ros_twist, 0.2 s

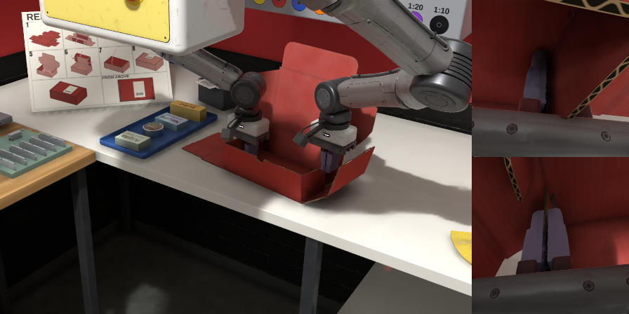R 419 -187 60, 3 0 -100, 15 99 0, 2. L 420 39 21, 1 0 -100, 14 99 0, 12. Camera -758 -671 701, 76 48 -45, 54 -84 3

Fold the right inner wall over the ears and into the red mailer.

right_twist: {linear: {x: -0.021, y: 0.003, z: -0.026}, angular: {x: -0.05, y: -0.27, z: -0.03}}
right_gripper: {position: 0.000}
left_twist: {linear: {x: 0.006, y: 0.003, z: 0.006}, angular: {x: 0.01, y: -0.02, z: -0.03}}
left_gripper: {position: 0.012}
